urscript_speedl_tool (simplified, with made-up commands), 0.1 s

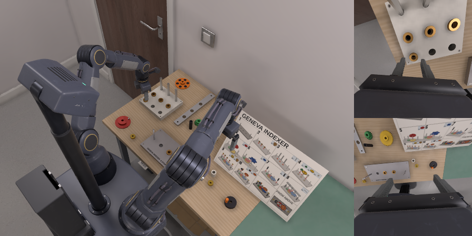R 174 981 664, 0 100 0, 69 0 -72, 110. L -172 1223 1110, 0 100 0, 41 0 -91, 42. Base. Camera 1292, 0 79 61, 100 0 0

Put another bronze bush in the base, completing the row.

right: speedl(in_tool([0.000, 0.000, 0.000, 0.00, 0.00, 0.00]), a=5)
right: rq_move(0)
left: speedl(in_tool([0.002, 0.001, 0.044, 0.00, 0.00, 0.00]), a=5)
left: rq_move(159)
set_base([0.000, 0.000, 0.00])
